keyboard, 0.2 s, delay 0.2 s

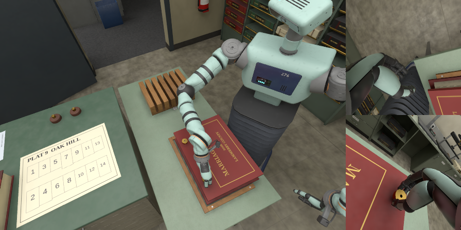R 70 821 279, 0 100 0, 9 0 -100, 21, tips 14 21 104, 18 54 105, 4 56 105. L 384 728 180, -49 61 62, -62 -74 24, 30, tips 12 -18 104, 17 -60 105, 3 -60 105. Base. Camera 1736, -7 78 62, 100 9 0

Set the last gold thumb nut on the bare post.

R> a1 s1 e23 x15 thumb 0 2 -1 index -1 -1 0
